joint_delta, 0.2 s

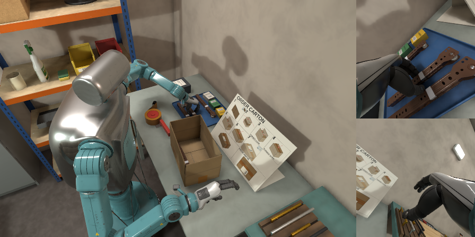R joints 8 38 3 127 30 -30 15, 549 -278 1010, 76 22 -61, 59 13 80, 70, tips 15 4 125, 21 89 125, 4 90 125. L joints 38 71 -52 112 30 -63 75, 475 402 800, -2 -1 -100, -91 -42 2, 32, tips 15 -24 124, 21 -71 125, 4 -71 125. Torso joints 269. Base. Camera 369 -682 1795, 1 72 -70, 100 -3 -2

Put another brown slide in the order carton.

R500500500500500500500501i500500500m500501501 L499501500501498501502494t500497501i500504500m500505500 B500500500
